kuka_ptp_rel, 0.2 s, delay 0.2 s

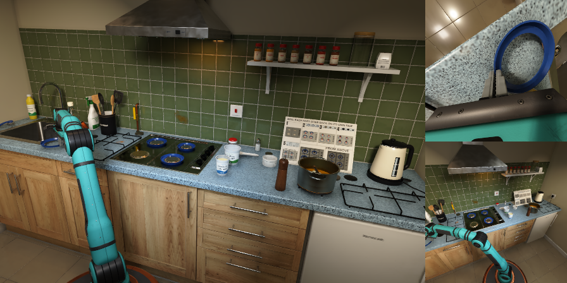R joints -71 24 71 7 66 69, 338 864 39, 0 34 -94, 0 94 34, 3. Base. Camera -440 -897 720, 77 53 -36, 58 -81 3

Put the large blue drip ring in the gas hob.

PTP_REL {A1 0.13, A2 0.45, A3 -5.06, A4 -0.11, A5 4.60, A6 0.43}
GRIP(0.0)
